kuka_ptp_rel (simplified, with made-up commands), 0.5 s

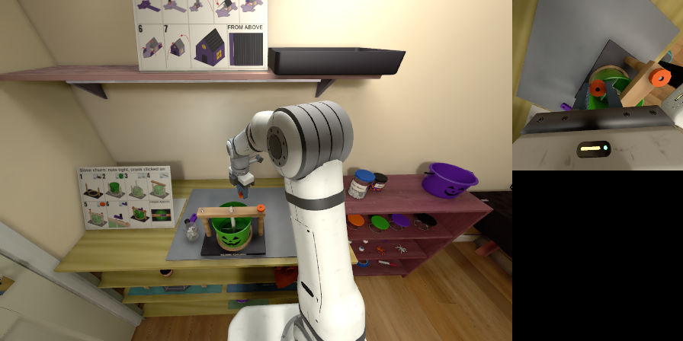R joints -21 21 104 -1 55 -104, 529 181 206, 0 -1 -100, -81 -58 1, 29. Torso joints 544. Base. Camera 10 146 728, 79 -3 -61, -4 -100 0

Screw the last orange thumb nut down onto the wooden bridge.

PTP_REL {A1 -11.14, A2 -2.22, A3 -1.68, A4 0.25, A5 3.87, A6 -34.83}
GRIP(25.7)
